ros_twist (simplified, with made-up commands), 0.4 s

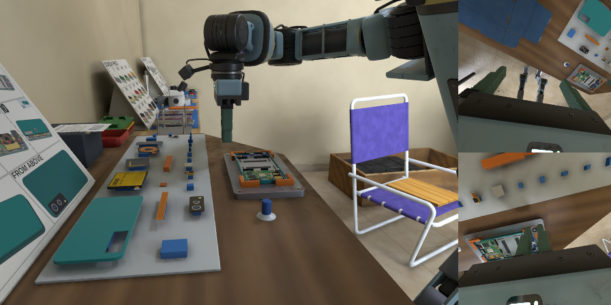R 439 -374 55, 1 -1 -100, -25 -97 1, 13. L 500 73 284, 0 0 -100, 0 -100 0, 110. Base. Camera 669 261 226, -33 -90 -30, -94 35 -1

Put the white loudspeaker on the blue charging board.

right_twist: {linear: {x: -0.110, y: 0.086, z: -0.012}, angular: {x: 0.00, y: 0.00, z: 0.00}}
right_gripper: {position: 0.011}
left_twist: {linear: {x: 0.000, y: 0.000, z: 0.000}, angular: {x: 0.00, y: 0.00, z: 0.00}}
left_gripper: {position: 0.110}
cmd_vel: {linear: {x: 0.000, y: 0.000}, angular: {z: 0.000}}
